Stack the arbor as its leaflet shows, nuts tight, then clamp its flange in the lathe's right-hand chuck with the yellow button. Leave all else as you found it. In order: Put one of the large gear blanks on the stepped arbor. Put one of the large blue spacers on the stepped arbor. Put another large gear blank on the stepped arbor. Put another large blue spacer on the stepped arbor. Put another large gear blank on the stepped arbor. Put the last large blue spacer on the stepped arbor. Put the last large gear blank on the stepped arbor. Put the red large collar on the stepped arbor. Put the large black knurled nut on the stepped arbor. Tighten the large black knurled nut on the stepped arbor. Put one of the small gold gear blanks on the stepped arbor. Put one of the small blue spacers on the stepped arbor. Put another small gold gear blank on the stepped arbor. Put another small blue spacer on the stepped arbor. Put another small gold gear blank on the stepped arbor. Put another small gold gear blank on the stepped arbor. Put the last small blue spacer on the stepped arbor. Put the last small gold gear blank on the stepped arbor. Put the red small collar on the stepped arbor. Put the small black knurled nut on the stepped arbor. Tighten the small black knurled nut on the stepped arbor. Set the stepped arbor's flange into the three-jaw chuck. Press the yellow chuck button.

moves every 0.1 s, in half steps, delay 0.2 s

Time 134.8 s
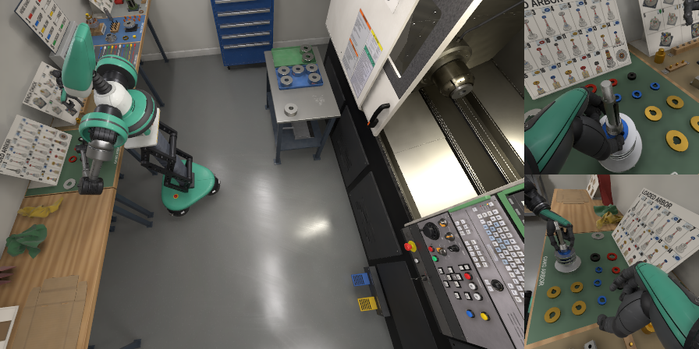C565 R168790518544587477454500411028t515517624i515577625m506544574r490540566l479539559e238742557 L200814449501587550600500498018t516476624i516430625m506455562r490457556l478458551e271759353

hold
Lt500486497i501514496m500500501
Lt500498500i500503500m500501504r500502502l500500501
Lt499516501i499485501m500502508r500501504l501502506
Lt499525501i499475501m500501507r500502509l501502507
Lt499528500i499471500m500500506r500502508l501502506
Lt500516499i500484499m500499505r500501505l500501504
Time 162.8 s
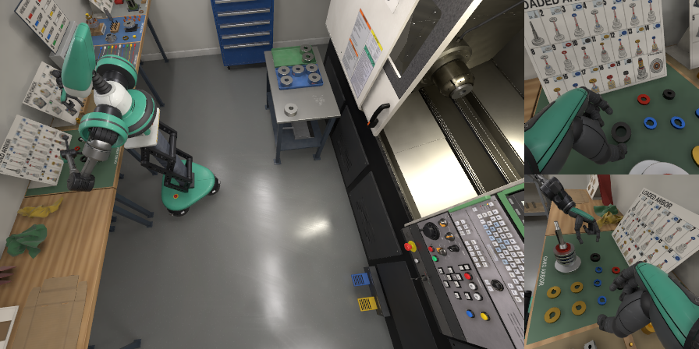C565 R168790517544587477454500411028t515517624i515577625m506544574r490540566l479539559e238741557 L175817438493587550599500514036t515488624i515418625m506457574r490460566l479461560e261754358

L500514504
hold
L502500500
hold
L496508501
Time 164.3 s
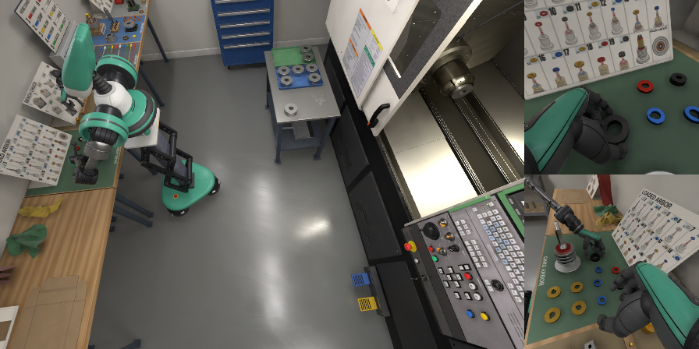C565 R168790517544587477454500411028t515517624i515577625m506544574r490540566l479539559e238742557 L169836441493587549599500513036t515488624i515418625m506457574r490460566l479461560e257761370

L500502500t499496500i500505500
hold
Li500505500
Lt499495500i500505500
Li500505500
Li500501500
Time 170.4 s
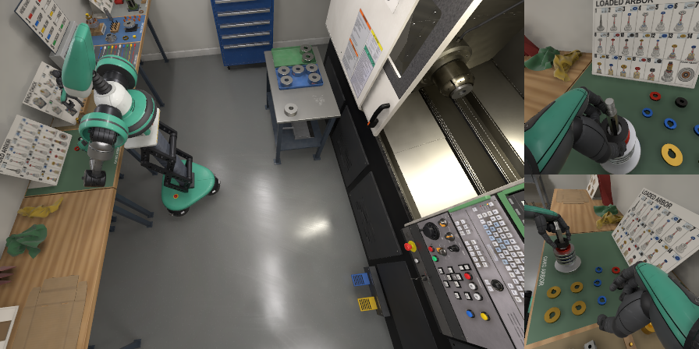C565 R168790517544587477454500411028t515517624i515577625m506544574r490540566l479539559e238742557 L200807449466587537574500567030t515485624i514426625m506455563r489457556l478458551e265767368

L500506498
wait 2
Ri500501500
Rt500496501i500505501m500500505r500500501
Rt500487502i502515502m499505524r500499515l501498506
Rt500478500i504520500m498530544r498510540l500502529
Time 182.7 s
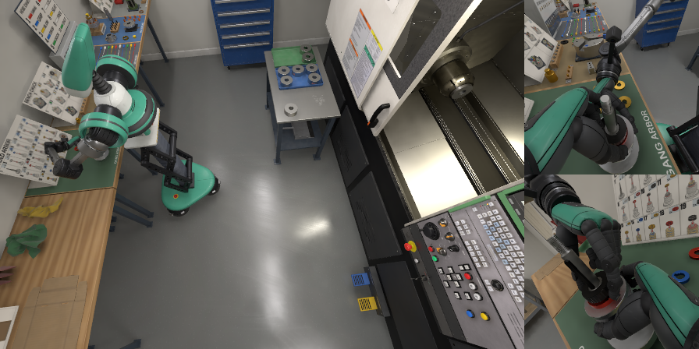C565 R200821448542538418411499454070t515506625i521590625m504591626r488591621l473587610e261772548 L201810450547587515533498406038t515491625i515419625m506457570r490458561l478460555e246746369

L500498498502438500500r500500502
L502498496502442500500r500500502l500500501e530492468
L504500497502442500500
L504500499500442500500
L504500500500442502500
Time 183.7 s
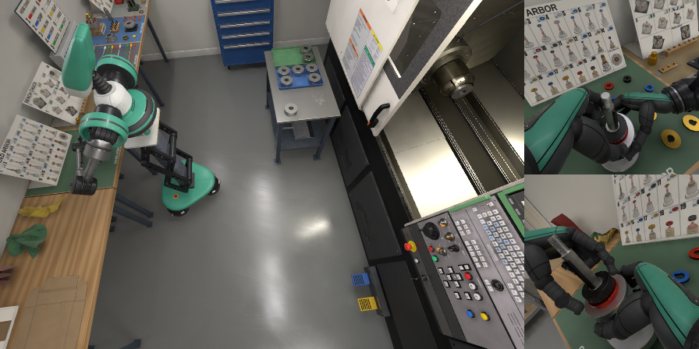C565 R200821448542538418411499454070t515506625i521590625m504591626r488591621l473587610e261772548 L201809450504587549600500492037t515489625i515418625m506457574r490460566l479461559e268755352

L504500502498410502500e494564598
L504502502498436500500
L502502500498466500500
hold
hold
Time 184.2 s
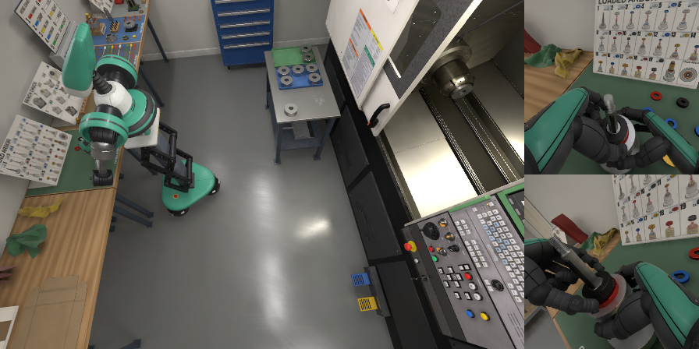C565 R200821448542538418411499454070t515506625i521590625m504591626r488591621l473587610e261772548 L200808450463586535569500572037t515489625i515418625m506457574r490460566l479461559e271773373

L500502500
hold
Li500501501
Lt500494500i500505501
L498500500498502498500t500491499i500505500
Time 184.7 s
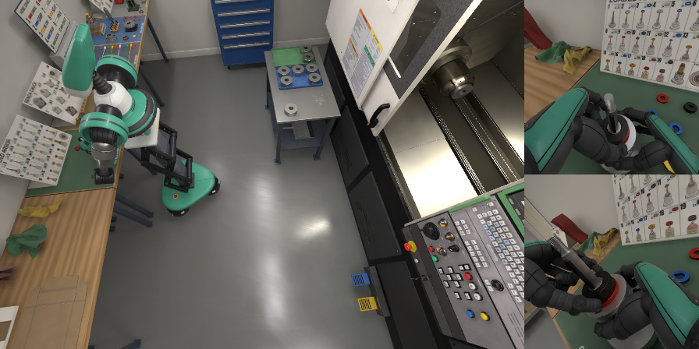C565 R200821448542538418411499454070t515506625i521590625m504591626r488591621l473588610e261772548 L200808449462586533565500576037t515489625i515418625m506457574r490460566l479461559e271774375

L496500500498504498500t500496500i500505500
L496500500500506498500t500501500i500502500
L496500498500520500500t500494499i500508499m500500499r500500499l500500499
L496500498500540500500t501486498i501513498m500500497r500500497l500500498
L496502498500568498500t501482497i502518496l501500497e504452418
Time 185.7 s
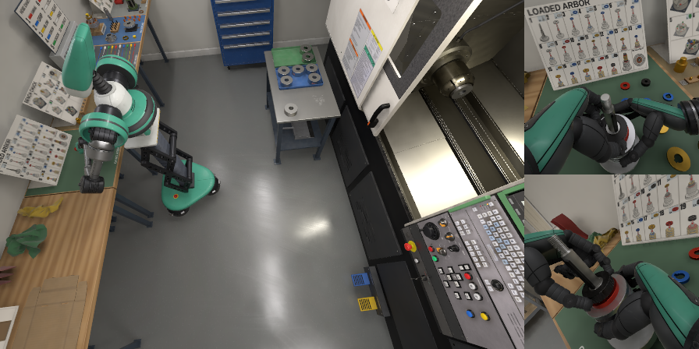C565 R200821448542538418411499454070t515506625i520590625m504591626r487591621l473588610e261772548 L200809450495587549599500511028t517483624i515425625m507456570r491460562l479461556e270761356

L496502500502562498500
L496502500502556498500m500500497r499499497l500499498
L496502500500556498500
L496502501500558498500m500500497
L496502501500562498500t499482497m500499498r500499499l500499499e477522537
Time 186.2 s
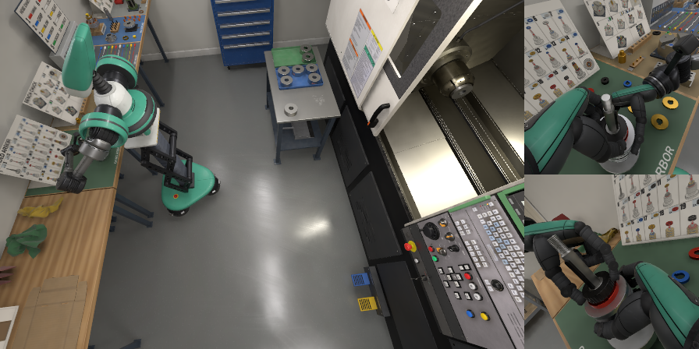C565 R200821448542538418411499454070t515506625i520590625m504591626r487591621l473588610e261772548 L200809450522587544590499456028t516483624i515425625m507456566r490460559l479460553e259743351

L498502504500562498500
L498502504500574498500
L499504506500594498500t498482497m500499499r500499499l500499499
L499504510500608498500
L501502510500612498500
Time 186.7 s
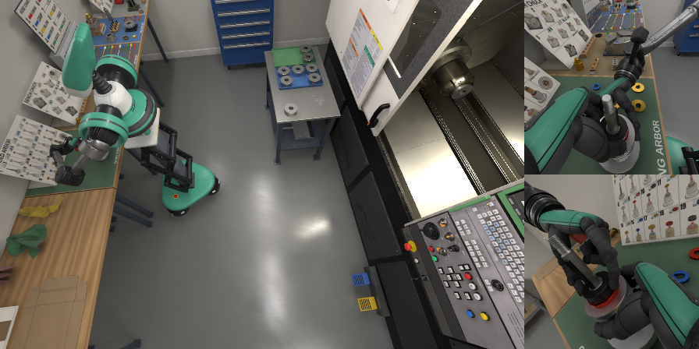C565 R200821448542538418411499454070t515506625i520590625m504591626r487591621l473588610e261772547 L200809450544587522546499411029t516483625i515425625m507455563r490458557l478459551e251745362

L503502510500602498500
L503502508500582498500
L503500506500556498500
Rt501518499i500492501m500497499r500496501 Lt497481496i503516497r500499500
L502500502498510500500
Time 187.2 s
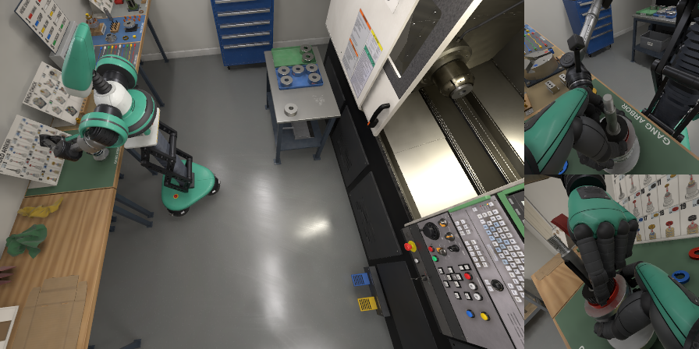C565 R200821448542538418411499454070t515506625i520590625m504591626r487591621l473588610e261772547 L201809450548587485470500405030t517485625i515426625m507455562r490458556l478458551e236744398

hold
hold
L501498504500498500500t499489499i500509499e497494492
L501496504502496500500t501499500i500501500
L502498502502496500500t501500500i500499500
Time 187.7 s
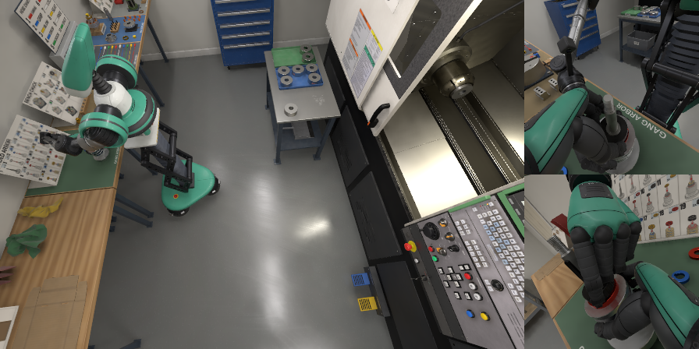C565 R200821448542538418411499454070t515505624i521590626m504591625r487591622l473588610e261772548 L201809450546586479459499409030t515485624i516426625m507455562r490457556l478458551e236743406

L502498502502492500500t501501500i500498500
L500500500500474500500t501501500i500497500
L499502496500452500500t501501500i500497500
L497502492500424500500t501501500i500494500m500501504r500501502l500501501e533516365
L499500490500400500500t500501500m500501506r500502506l501502505e552512341
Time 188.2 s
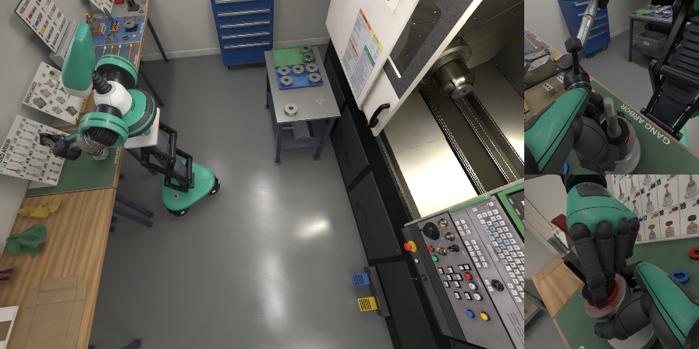C565 R200821448542537418411499454070t515505624i521590626m504591625r487591622l473588610e261772548 L201809451547587483467500406035t515489624i516424625m507455562r490457556l478458551e236743399

L501500488500388500500r500501504l500502504e571504340
L501500490500388502500t499499500i499498500m500500506r500503504l501502504e576492362
L503500492502406502500m500500505r500502504l500501504e561484401
L502498496504428502500m500501505e540476435
L500500496502440500500t500499500
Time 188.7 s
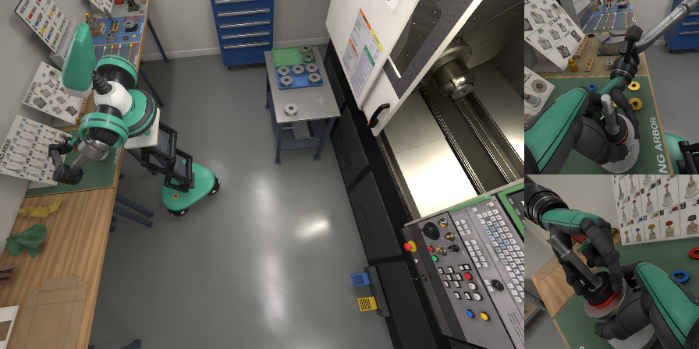C565 R200821448542538418411499454070t515505624i521590626m504591625r487591622l473588610e261772548 L201809450544587522548498412038t515490624i516419625m507456569r490459561l478460555e249744364

Rt503518499r500497500 L502500496500444500500r500500502l501500502e522482467
L504498499500444500500m500500501r500499501e529506475
L504500500502446500500r500499501
L502500500502446500500e549556492
L502502498500444500500
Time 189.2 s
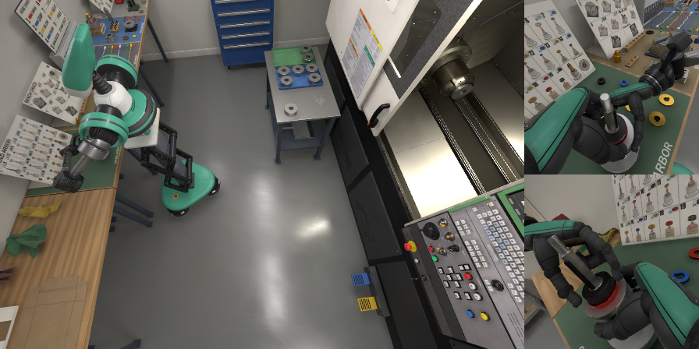C565 R200821448542538418411499454070t515505624i521590626m504591625r487591622l473588610e261772548 L201809450523587544590499456037t515489624i515418625m506457574r490460565l479461559e257740352

L502502496498430500500
L502502498498414502500
L502500500498400502500
L504498502500390504500
L506498503500396502500e503580603
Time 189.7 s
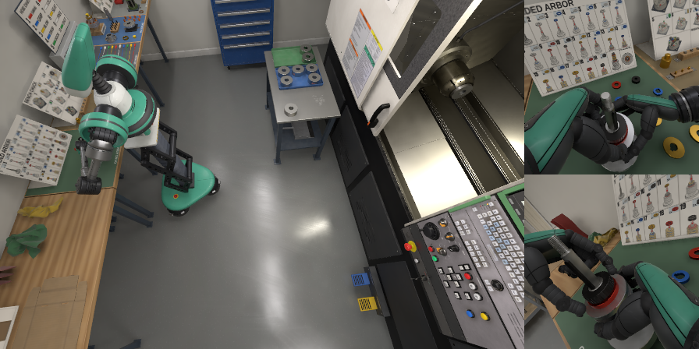C565 R200821448542538418411499454070t515505624i521590626m504591625r487591622l473588610e261772548 L201809450493587549599499515037t515489624i515418625m506457574r490460566l479461560e270757353

L506500503498416502500
L502502502496446500500
hold
hold
hold
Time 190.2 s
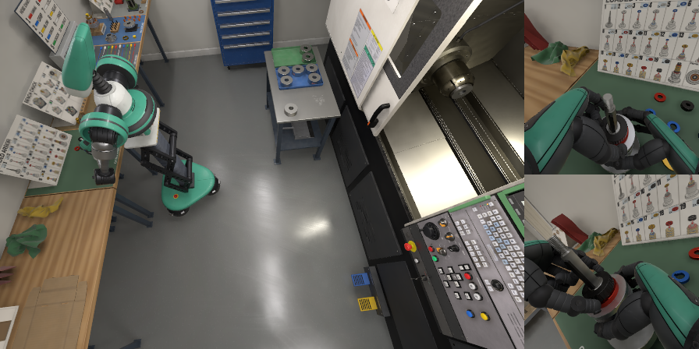C565 R200821448542537418411499454070t515506624i521590626m504591625r487591622l473588610e261772548 L200808450462586533566500575037t515489624i515418625m506457574r490460566l479461560e272774375

L500500500500500500500
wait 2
Lt500495500i500505500
L498500498500502500500
L498500498500504500500i500505500
L498500498500508500500t500496500i500505500
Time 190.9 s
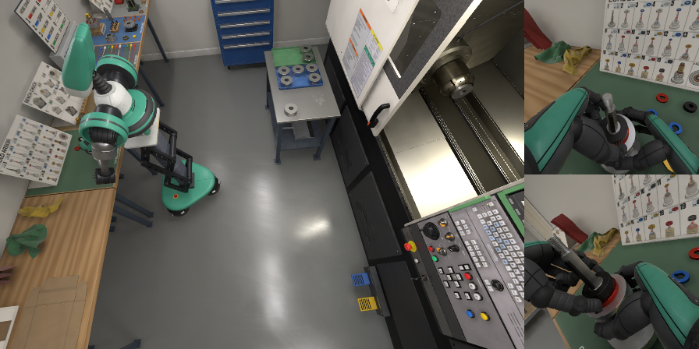C565 R200821448542538418411499454070t515505624i521590626m504591625r487591622l473588610e261772548 L200809450462587533566500576034t515487625i515420625m506457574r490460566l479461560e271775376

L496500498500526500500
L496500498500548498500t501490499i501510499m500500497r500500498l500500498
L494502497500578498500t501483497i502516497r500500497l500500497e499444411
L494504497500600498500t500483497i502516497m500500497l501500497
L495502495500606498500t499481496i502519496m500500497r500500497l501500497
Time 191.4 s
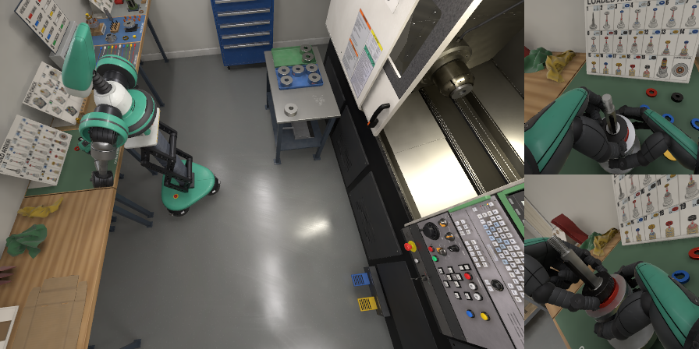C565 R200821448542537418411499454070t515506624i521590626m504591625r487591622l473588610e261772548 L200809450472587541582500557029t516484625i515424626m507457573r490460565l479461559e272772369

L496502498500600498500m500500497r500500497e468408437
L494502499502586498500m500500497l500500498
L494500497502572498500t499483497m500500497r500500497l500500498
L496500498502562498500
L496502500500556498500m500500497r499499497l500499498
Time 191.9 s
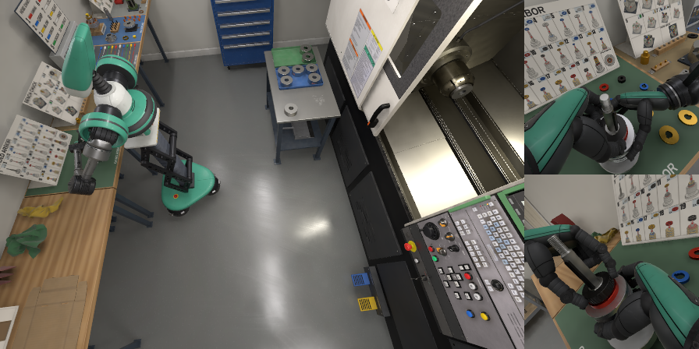C565 R200821448542538418411499454070t515505624i521590626m504591625r487591622l473588610e261772548 L200809450512587548597500477028t516483624i515424625m507456568r491460561l479461555e266751351

L494502499500556498500
L494502499500560498500m500500497l500499498
L496500501500564500500e481534542
L496502501500568500500t498482496m500499498r500499499l500499499
L498502504500584498500
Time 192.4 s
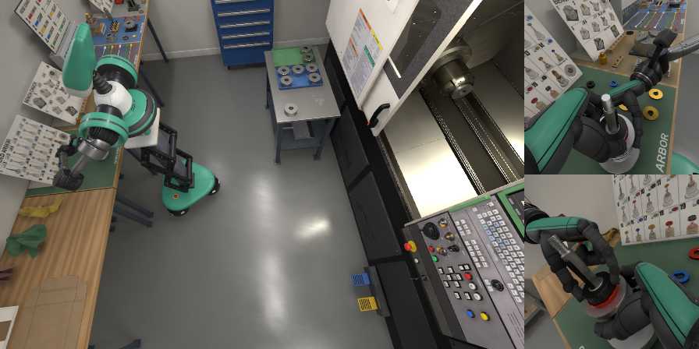C565 R200821448542538418411499454070t515506624i521590626m504591625r487591622l473588610e261772548 L200809450534587536573499432028t516483624i515425625m507456564r490459557l479460552e255742354

L497502508500602498500
L499502510500612498500t498482497r500499499l500499499
L499500510500610498500
L501500508500592498500
L503500506500570498500e471472633
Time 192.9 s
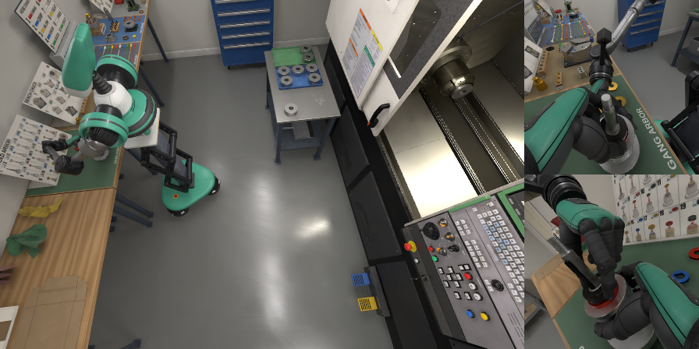C565 R200821448542538418411499454070t515506624i521590626m504591625r487591622l473588610e261772547 L201809450550587500500500400029t516484624i515425625m507455563r490458556l478459551e242747378

L503498504498542498500
hold
L502500502500504500500
Li503516497r500499500
L500500502
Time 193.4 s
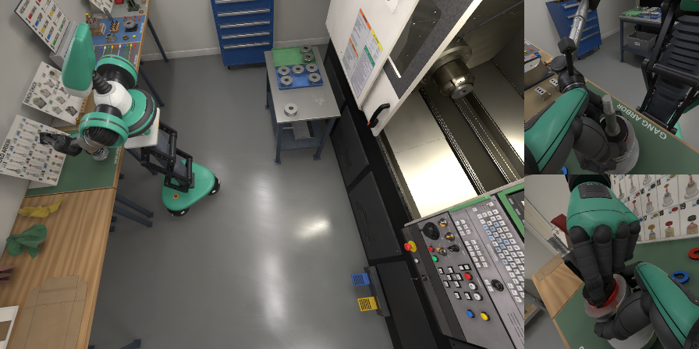C565 R200821448542538418411499454070t515506624i521590626m504591625r487591622l473588610e261772547 L201809450546586479459500409029t515485625i514426625m507455563r490458556l478458551e236742405

hold
hold
L502498502500498500500t498484498i501513498
L500496502t499494499i500505499
Ri499493500m500497501r501497500 L500496502500496500500t500501500i500499500
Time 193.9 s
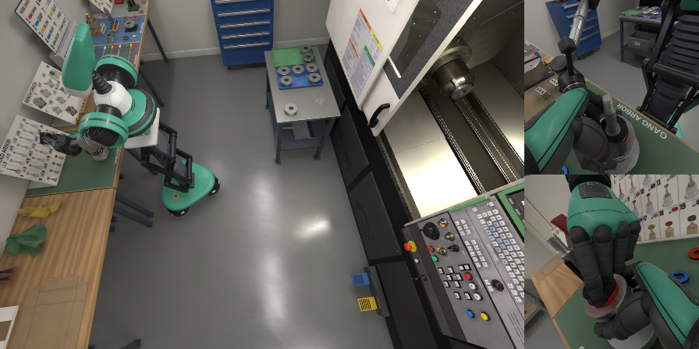C565 R200821448542538418411499454070t515506624i521590626m504591625r487591622l473588610e261772548 L201809450546586479459500409029t515485625i516426625m507455563r490457556l478458551e236742405

L500498502500492500500i500499500
L500500500500476500500t501501500i501498500
L498500498500454500500t501501500i500497500
L497502492500422500500t501503500i500494500m500500501r500501501l500500501e529516363
L499500490502400502500i499494500m500501505r500503503l500502504e553512335
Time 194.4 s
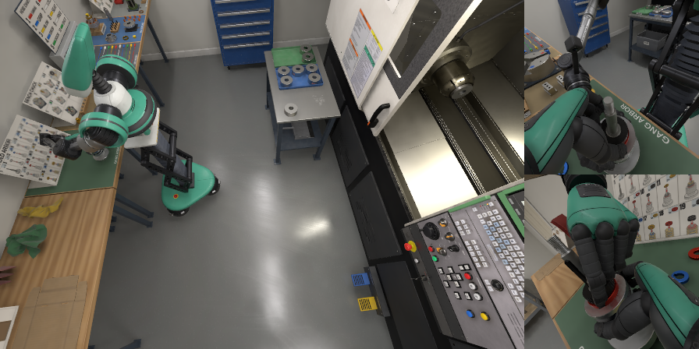C565 R200821448542537417411499454070t515506624i520590626m504591626r488591622l473588610e261772548 L201809451548586485471499404034t515488625i516425625m507455563r490457556l478458551e236743399

L501500488502388502500m500502507r500502506l501503504e571506338
L503498490502388502500t500499500m500502507r500500505l500501504e576494362
L503500492502406500500m500500506r500500503l501500502
L502498496502428500500m500499504r500500502l500500502
L500500496502440500500m500499503r500500502
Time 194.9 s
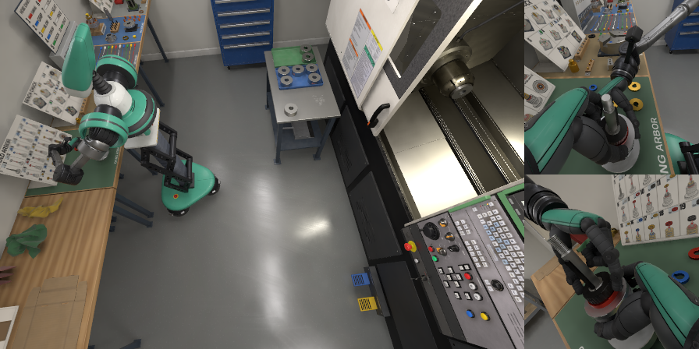C565 R200821448542538418411499454070t515506624i520590626m504591626r488591622l473588610e261772548 L200809450544587522548499412038t515491625i515418625m507457569r490459561l478461555e249745364

L502500496500442500500t500499500r500500502l500500502e525482465
L506500497500444500500r500500502e530504473
L506498501502444500500r500500502l501500502
L504500500500444500500e551560492
L502500498500440502500r500501502
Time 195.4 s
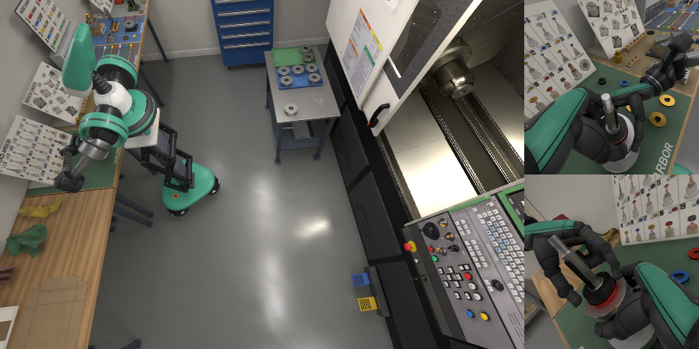C565 R200821448542537417411499454070t515506624i520590626m504591626r488591622l473588610e261772548 L201809450523587544590499456037t515489625i515418625m507457574r490459564l478460558e258741352

L502504496498426502500l500500501
L502502498498410502500
L504500500500398502500
L504498502500390502500e514590595
L504500502500402502500
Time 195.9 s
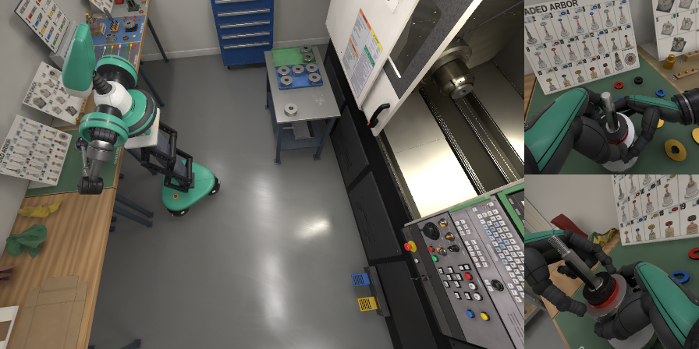C565 R200821448542538418411499454070t515506624i520590626m504591626r488591622l473588610e261772548 L201809450491587549598499519037t515489625i515418625m507457574r490460566l479461559e270759354

L504500502498422502500
L504502502496452500500
hold
L500504498498494498500
hold
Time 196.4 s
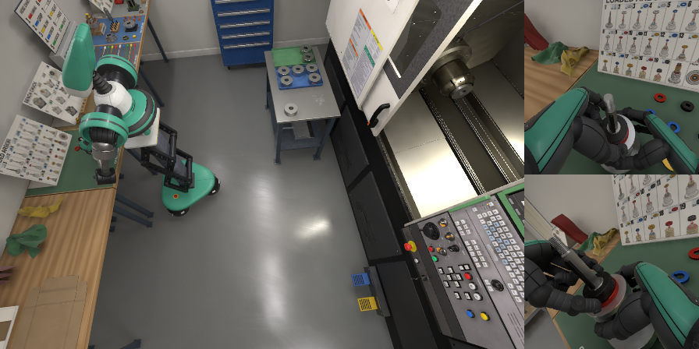C565 R200821448542537418411499454070t515506624i520590626m504591626r488591622l473588610e261772548 L200808450462586533566500575037t515489625i515418625m507457574r490460567l479461559e272775375

Li500501500
L500500500500502500500t500496500i500505500
L498500500500504500500
L498500498t500496500i500505500
L498500498500506500500t500496500i500505500
L498500498500520500500t499500500i500501500e498484471
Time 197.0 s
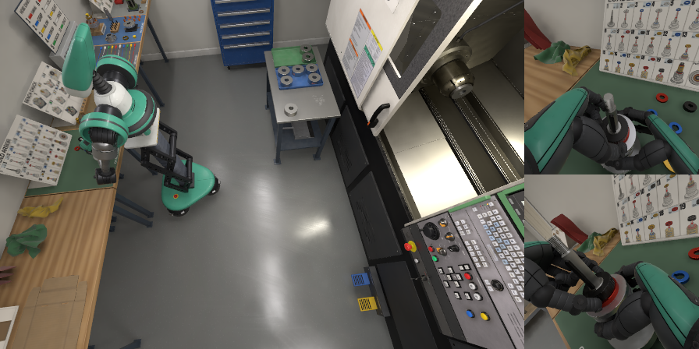C565 R200821448542538418411499454070t515506624i520590626m504591626r488591622l473588610e261772548 L200809449463587533566500575033t515486625i515422626m507457574r490460567l479461559e272775376

L498500498500540498500t500493499i501507499m500500499r500499498l500500499
L496502498500568498500t500487498i502514498m500500497r500500497l500500497
L494504497500594498500t501482497i502517497l501500497e498430403
L494502497500606498500i502517497m500500497r500500497
L494502499502602498500t500483497i502519496m500500497r500500497l501499498
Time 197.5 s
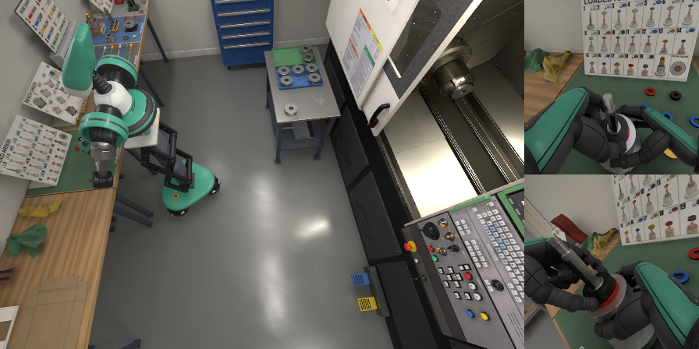C565 R200821448542537418411499454070t515506624i520590626m504591626r488591622l473588610e261772548 L200809449474587542584500554029t516484624i515424625m507457573r490460565l478461558e272770366

L496502501502592498500m500500497l500500498e457414456
L496500501502576498500m500500497r500500497l500500498
L496500501502564498500m500500497r500500497l500500498
L498502502502560498500
L496502501500560498500m500500497r500499497l500499498
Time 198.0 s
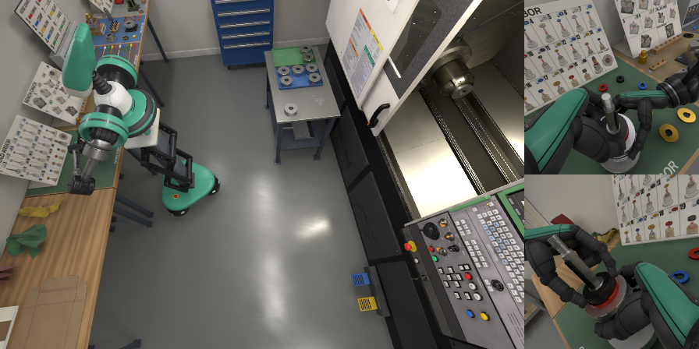C565 R200821448542538418411499454070t515506624i520590626m504591626r488591622l473588610e261772548 L200809450513587547597499474028t515483624i515424625m507456568r491460561l479460555e264749351

L496502501500562498500
L498500504500564498500e479532542
L500500504500568498500m500499498r499499499l500499499
L499502506500584498500
L499502508502600498500
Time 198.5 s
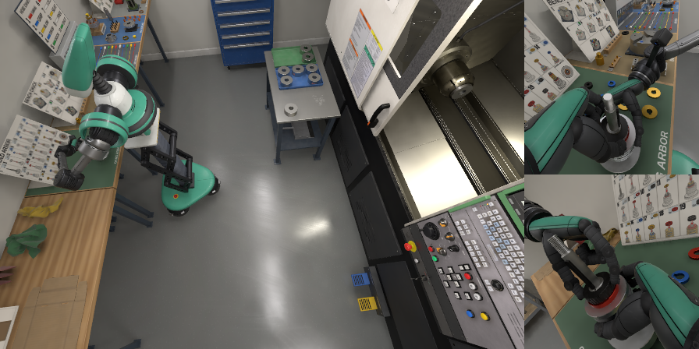C565 R200821448542538417411499454070t515506624i520590626m504591626r488591622l473588610e261772548 L200809450536587534570499428028t516483624i516424625m507456564r491459557l479459552e254744357

Rt502517499i501493500r499497500 L501502510502610498500t501483497r500499499
L503502510500610500500
L505502509500594500500e450470657
L505500507498572500500e471468637
L504498502498542500500
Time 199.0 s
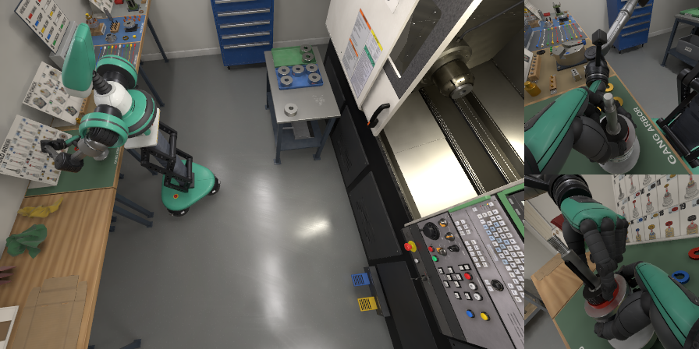C565 R200821448542538418411499454070t515505624i521590625m504591626r487591622l473588610e261772548 L200809450550586496492500400029t516484624i515425625m507455563r490458556l478458551e239747387

L504500500498518500500
Li502516497r500499499
L502500500
Lt501484498i502513498r500499500
L502500500498500502500t501493499i501506499
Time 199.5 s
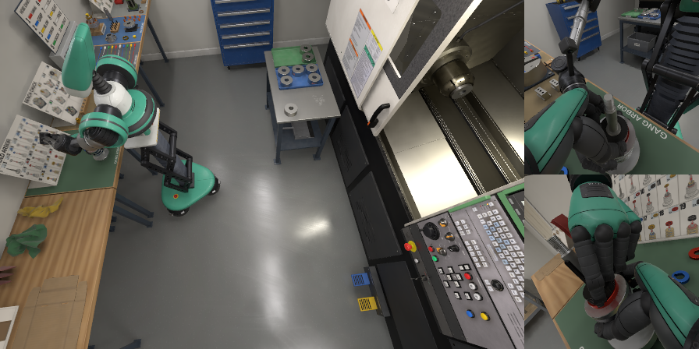C565 R200821448542537417411499454070t515506624i521590625m504591626r487591622l473588610e261772548 L200809450546586480459501409029t515485624i515426625m507455563r490458556l478458551e235742406

L504498500498498504500t500501500i500500499r500501500
L504498500500496504500t500501500i500499500r500501500
L502500498500492502500t501501500i500498500
L498502498500478500500t501501500i500497500
L499502496500458500500t501503500i500495500m500500501
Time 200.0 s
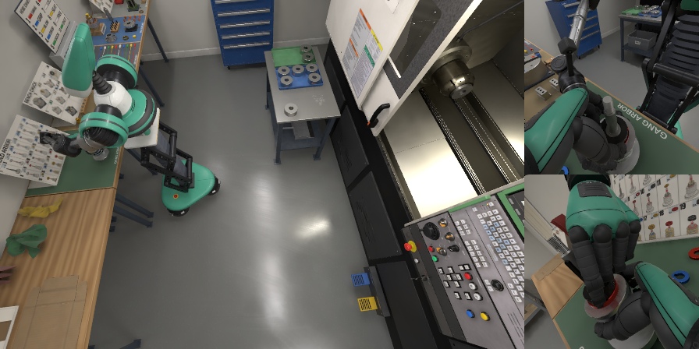C565 R200821448542537417411499454070t515506624i521590625m504591626r487591622l473588610e261772548 L201809450545587479459499409032t515487624i515426625m507455563r490458556l478458551e235742403

L497502494500428502500t500503500i500495500m500501505r500501502l500502504
L497500490500402502500t500502500i500496501m500500506r500501506l500501503e550516341
L500498488502388502500t500499500m500500506r500501505l501502506e569506339
L503498488502386502500i500499500m500500506l501501504e576496358
L505498493502402502500m500501505r500500502l501501504e566486393
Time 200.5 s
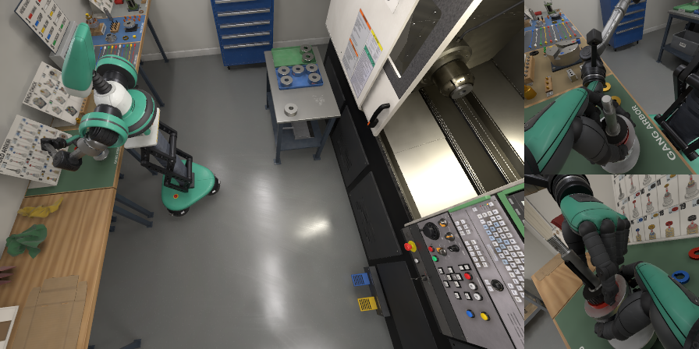C565 R200821448542537418411499454070t515506624i521590625m504591626r487591622l473588610e261772548 L200809450549587501506498400038t515490624i515419625m507456567r490459558l478460554e241746379

L502498496504422502500r500500502l500500502e545480429
L500500498504436502500m500500502l500500502
L502500498502440500500r500500502e529486463
L506500499502442500500r500500502e534508474
L506500499502444500500
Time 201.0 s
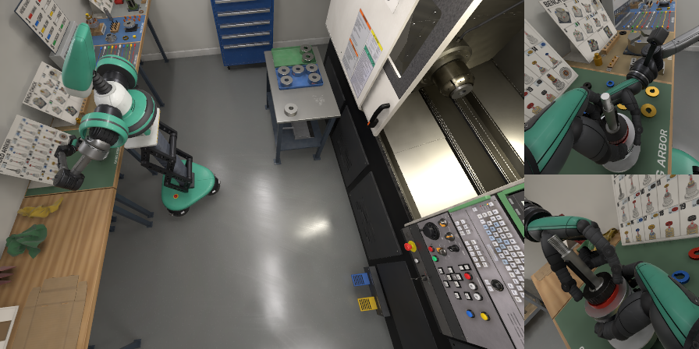C565 R200821448542537418411499454070t515506624i521590625m504591626r487591622l473588610e261772548 L200809449532588536576500435037t516489624i515418625m507457573r490459563l479461559e255742354

L502498498500444500500r500500502
Rt503518499i499493501m500497499r501496500 L502500498500440500500
L502502500500426502500
L504502500500410502500
L504498500500396504500e530592566
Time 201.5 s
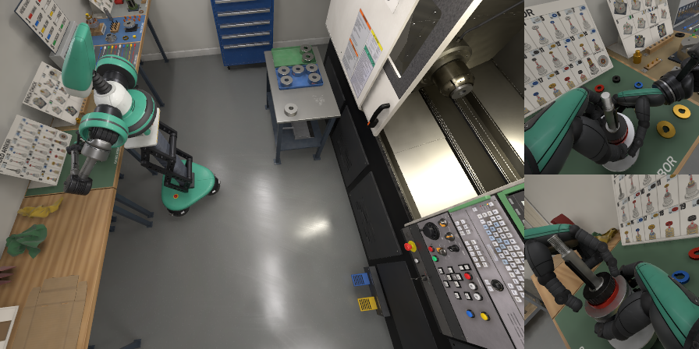C565 R200821448542538418411499454070t515506624i521590625m504591626r487591622l473588610e261772548 L201809450513587548597500474037t516489624i515418625m507456574r490459566l479461560e265749351

L504496500500388504500
L504498502500400502500
L505500505500422500500e495554592
L504502502498452500500
L502502500
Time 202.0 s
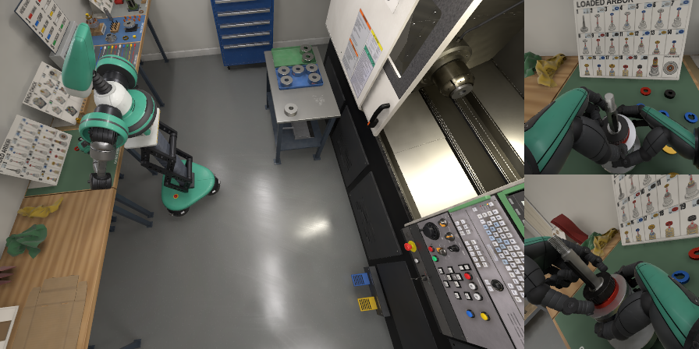C565 R200821448542538418411499454070t515506624i520590626m504591625r488591622l473588610e261772548 L200808449472586542584501554037t516489624i515418625m507456574r490459566l479461560e272771368

hold
hold
L498502500t499499500i500501500
L496500501500504498500t499495500i500505500
L498500502500506498500
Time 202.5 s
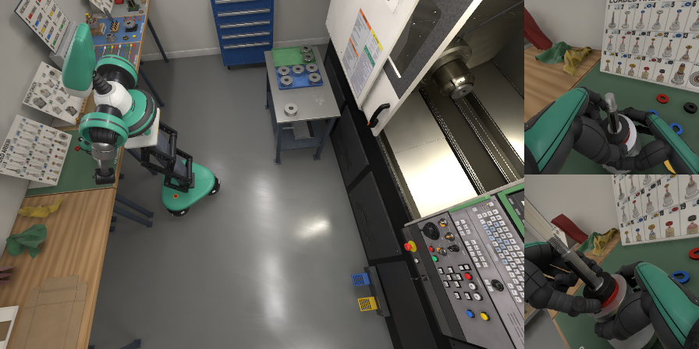C565 R200821448542538418411499454070t515506624i520590626m504591625r488591622l473588610e261772548 L200808449461586533565501576037t516489624i515418625m507456574r490459566l479461560e271775375

L498500500500508498500i500505500
L498500498500524500500t500496500i500505500
L496500498500548500500t501500500i500501500
L494502497500578498500t501494499i501506499m500500499r500500499l500500499e501444411
L494502497500600498500t500487498i502513498m500500497r500500497l500500497
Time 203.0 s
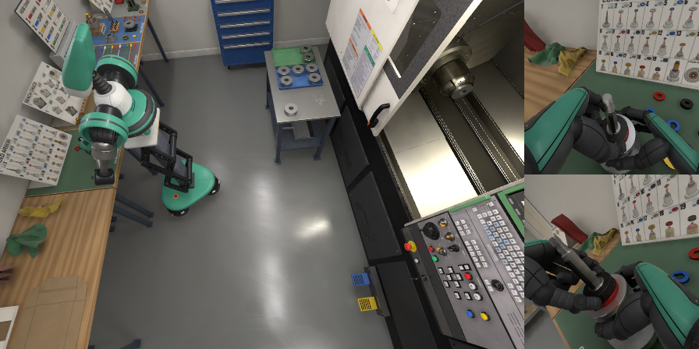C565 R200821448542537418411499454070t515506624i520590626m504591625r488591622l473588610e261772548 L200809450464587535569500572031t515485624i515422625m507456574r490459566l479461560e271773373

L494502497500604498500t500483497i502517497l501500497e483412413
L496500498500600498500m500500497r500500497
L496500498502588498500t499483497i501518497m500500497r500500497l501499497
L496498500502572498500i502519497m500500497
L496500500502560498500m500500497r499500497
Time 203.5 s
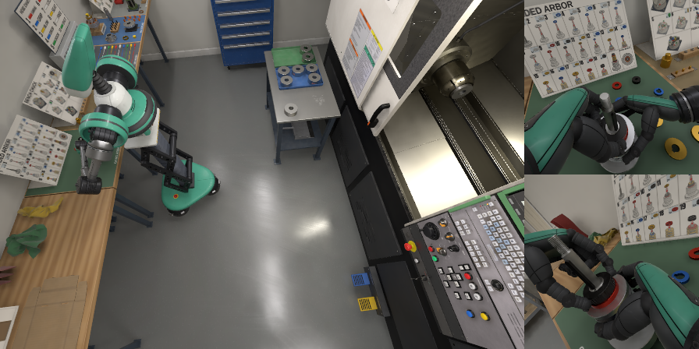C565 R200821448542538418411499454070t515506624i520590626m504591625r488591622l473588610e261772548 L200809450502587548600500497028t516482624i515423625m507456571r491459563l479461557e268756353

L494500499500556498500t500484497m500500497r499500497l500500498
L494500499500558498500
L494500501500562498500m500500497r500499497l500500498
L496500501500564498500e476530543
Rt504518499i500492500 L498500504500568498500
